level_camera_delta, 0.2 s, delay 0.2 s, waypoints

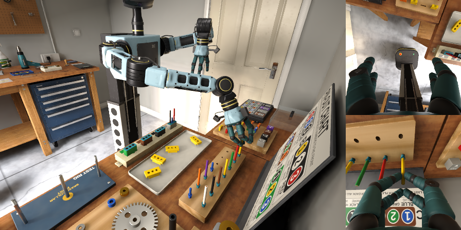R 275 378 535, 42 82 -39, 69 0 73, 2, tips 18 -9 131, 19 9 131, -19 5 126, -19 -5 126. L 152 221 964, 0 100 0, -48 0 -88, 112, tips 19 66 131, 19 -66 131, -19 -66 131, -19 66 131. Base. Camera 482, 1 46 89, 100 -2 0

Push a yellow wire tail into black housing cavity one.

R496447502500500500498t500507498i500489495m500483489r500517489 L500500499500500500500 B500500500
